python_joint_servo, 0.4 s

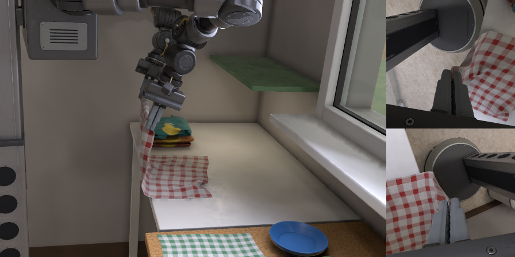R joints 95 32 -123 135 -58 1 107, 279 -213 970, -34 6 -94, -93 16 34, 3. L joints 91 19 -114 117 -57 12 81, 342 97 969, -38 -15 -91, 90 -27 -33, 2. Torso joints 847. Base. Camera -91 -1375 1386, 38 87 -32, 93 -37 8
right.servo_j([1.657, 0.552, -2.155, 2.362, -1.013, 0.014, 1.865])
right.gripper.move(0.003)
left.servo_j([1.587, 0.338, -1.991, 2.034, -0.997, 0.204, 1.414])
left.gripper.move(0.002)
torso.move(0.847)
base.move(0.000, 0.000, 0.000)

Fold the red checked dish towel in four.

right.servo_j([1.657, 0.553, -2.155, 2.361, -1.014, 0.016, 1.864])
right.gripper.move(0.002)
left.servo_j([1.587, 0.338, -1.991, 2.032, -0.997, 0.206, 1.412])
left.gripper.move(0.000)
base.move(0.000, 0.000, -0.001)
